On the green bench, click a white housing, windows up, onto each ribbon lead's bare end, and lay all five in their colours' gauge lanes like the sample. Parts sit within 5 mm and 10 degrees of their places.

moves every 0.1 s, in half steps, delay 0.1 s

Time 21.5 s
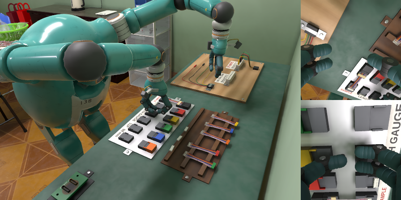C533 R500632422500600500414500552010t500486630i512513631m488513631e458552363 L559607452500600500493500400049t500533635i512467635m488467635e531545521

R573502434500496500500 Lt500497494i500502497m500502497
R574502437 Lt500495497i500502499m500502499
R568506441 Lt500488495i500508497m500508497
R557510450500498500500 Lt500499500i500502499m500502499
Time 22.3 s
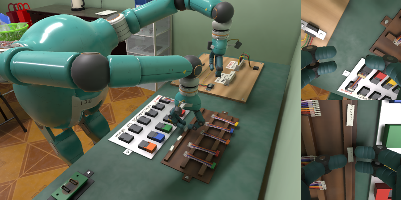C533 R524634401499600500413499549010t500486630i512513631m488513631e460560364 L559607452500600500493500400039t500529629i512473630m488473630e531545521

hold
hold
R499506502
R500510503
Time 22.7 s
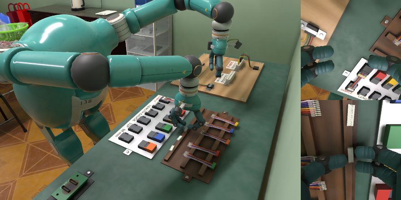C533 R524635401500600500413500549010t500486630i512513631m488513631e460560364 L559607452500600500493500400045t500532629i512470630m488470630e531546521

R502512501
R500510500
R500506500
R500504500
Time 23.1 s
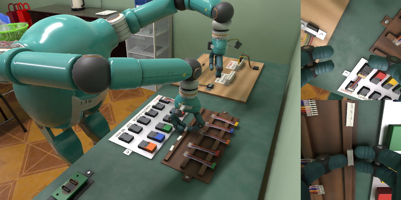C533 R524637401500600500413500549010t500486629i512513631m488513631e461561365 L559607452500600500493500400045t500532629i512470630m488470630e531546521

Rt500504500i500496500m500496500
Rt500505500i500495500m500495500
Ri500495500m500495500
Rt500499501i500499500m500499500
Rt500500499i500499498m500499498
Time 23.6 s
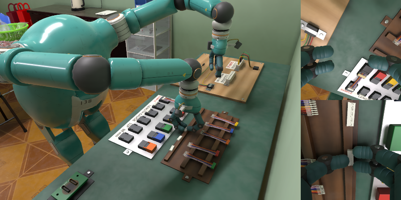C533 R524637401500600500413500549004t500489629i512510631m488510631e461561365 L559607452500600500493500400045t500532629i512470630m488470630e531545521

Rt500502498i500498498m500498498
R500502500
R500492500
R496482502
R477480508i500498499m500498499
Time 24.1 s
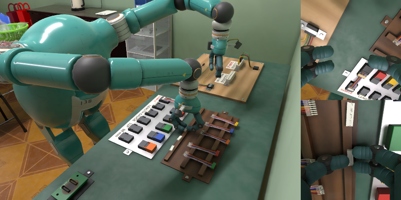C533 R524636401500600500413500549002t500490628i512509630m488509630e461561365 L559607452500600500493500400045t500532629i512470630m488470630e531546521

R453482518501502498500
R431486530e477468470
R413492537500502500500
R406498540500504500500
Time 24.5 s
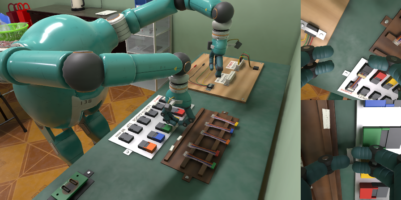C533 R514633405501600500413501550002t500490628i512509630m488509630e457556359 L559607452500600500493500400045t500532629i512470630m488470630e531545521

R406502540
R409504539502502501500e486480488
R412506539500502503500
R427508532500502503500
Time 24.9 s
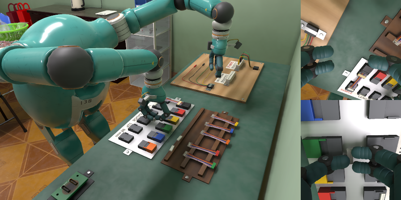C533 R493633414501600500414501552002t500490628i512509630m488509630e453551354 L559607452500600500493500400045t500532629i512470630m488470630e531545521

R445508523502504501500
R469506513500502500500
hold
hold
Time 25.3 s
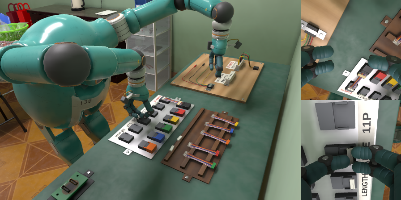C533 R481634419501600500415501553002t500490628i512509630m488509630e452550354 L559607452500600500493500400045t500532629i512470630m488470630e531545521

hold
R503502502
R504502505
R502504504
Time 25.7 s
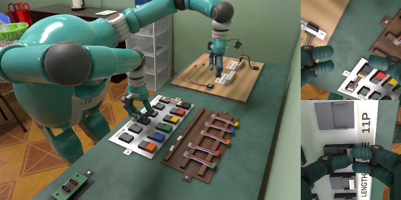C533 R481634419500600500415500553002t500490628i512509630m488509630e452550354 L559607452500600500493500400045t500532629i512470630m488470630e531545521

R502506501i500498500
R501506498
R501506498i500499500
Rm500499500
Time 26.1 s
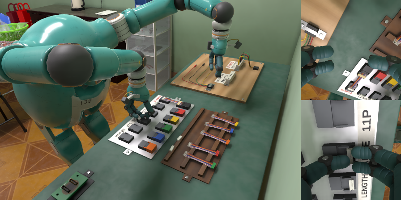C533 R482635419500600500415500553002t500490628i512509630m488509630e453551355 L559607452500600500493500400045t500532629i512470630m488470630e531545521

Rt500499500i500501499m500501500
Rt500498500i500503500m500503500
Rt500497500
Ri500503500m500503500
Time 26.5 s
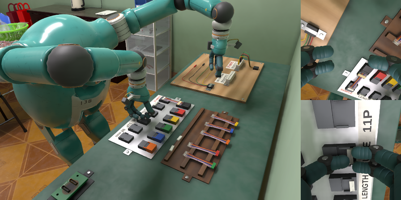C533 R482636419500600500415500553003t500489628i512509630m488509630e453551355 L559607452500600500493500400045t500532629i512470630m488470630e531545521

R500498500t500498501 Lt500494500i500504500m500504500
R500492500i500502500 Lt500486500i500512500m500512500
R504486498i500501501m500501501
R524484480500502500500 Lt500500499i500501500m500501500
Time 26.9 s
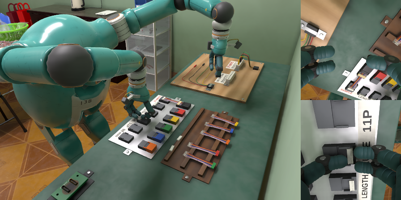C533 R482635419500600500415500553008t500487629i512512630m488512630e453551355 L559607452500600500493500400037t500527629i512473631m488473631e531545521

R545488461502504501500 Lt500497498i500503498m500503498
R559494446502504501500e489502485 Lt500502500i500504500m500504500
R571496437500504500500e494506491 Lt500499501i500505500m500505500
R575498435498504499500e497512493 Lt500498501
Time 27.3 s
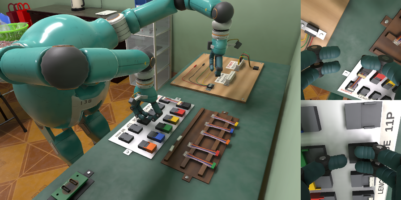C533 R490633412500600501416499555009t500486629i512513631m488513631e451551352 L559607452500600500493500400024t500521628i512480630m488480630e531545521

R574500437500504500500e504514501 Lt500496499i500503499m500503499
R572504438500504500500 Lt500489495i500507496m500507496
R570508439498504499500 Lt500499500i500501500m500501500
R556510451498504499500 Lt500496499i500504499m500504499
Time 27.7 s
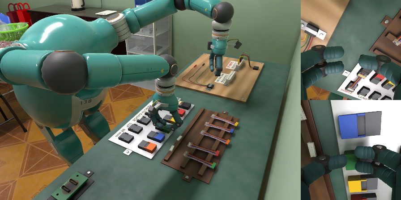C533 R507633398499600501418499557009t500486629i512513631m488513631e451554352 L559607452500600500493500400016t500517628i512484629m488484629e531545521

R540510464500504500500 Lt500504503i500497503m500497503
R523506482
R507502493
hold
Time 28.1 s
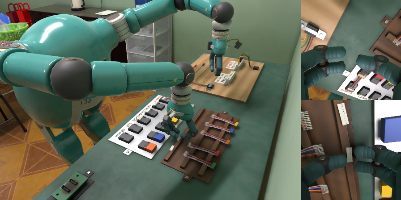C533 R517634390499600501420499559009t500486629i512513631m488513631e453559353 L559607452500600500493500400015t500517629i512485630m488485630e531545521

Li500499500m500499500
hold
R500504500
R499510502
